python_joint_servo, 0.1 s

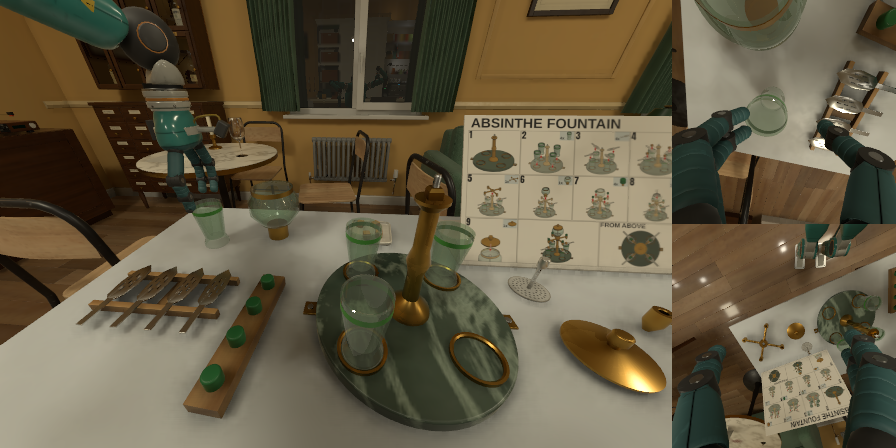R joints 107 83 -50 112 122 -115 -26, 350 -266 459, 0 0 -100, 0 100 0, 126, tips 0 -75 146, 12 74 147, -12 74 147. L joints 84 90 -91 95 -80 66 -126, 448 455 133, 0 0 -100, -84 -54 0, 74, tips 0 46 146, 12 -45 147, -12 -45 147. Torso joints 467. Base. Head 25 30. Camera 189 38 301, 79 37 -50, 42 -91 0
right.servo_j([1.863, 1.453, -0.867, 1.954, 2.130, -2.011, -0.459])
right.gripper.move(0.126)
right.move_thumb(0.000, -0.075, 0.146)
right.move_index(0.012, 0.074, 0.147)
right.move_middle(-0.012, 0.074, 0.147)
left.servo_j([1.474, 1.566, -1.588, 1.653, -1.403, 1.150, -2.204])
left.gripper.move(0.074)
left.move_thumb(0.000, 0.046, 0.146)
left.move_index(0.012, -0.045, 0.147)
left.move_middle(-0.012, -0.045, 0.147)
torso.move(0.467)
base.move(0.000, 0.000, 0.000)
head.move(0.436, 0.523)

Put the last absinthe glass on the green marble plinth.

right.servo_j([1.862, 1.453, -0.867, 1.954, 2.130, -2.010, -0.460])
left.servo_j([1.492, 1.567, -1.632, 1.566, -1.357, 1.141, -2.278])
